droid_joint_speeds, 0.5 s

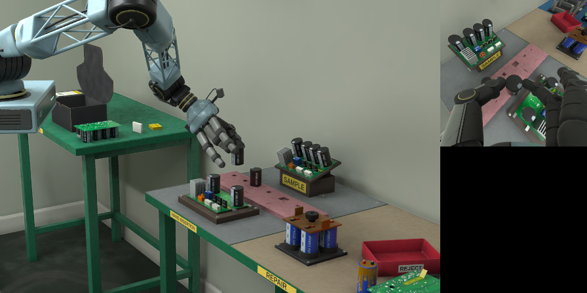R joints 39 67 61 130 42 -78 39, 720 30 160, 72 -27 -64, -36 -93 -1, 31, tips 0 -28 175, 30 96 176, 0 27 177, -30 95 176. Torso joints 592. Base. Camera 536 -2034 748, 6 96 -27, 100 -7 0

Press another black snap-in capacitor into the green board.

[0.21, -0.01, -0.07, 0.08, -0.02, -0.06, 0.14, 0.89, 0.000, 0.000, 0.000, 0.000, 0.000, 0.000, 0.000, 0.000, 0.000, 0.000, 0.000, 0.000, -0.001, 0.000, 0.000, 0.000]
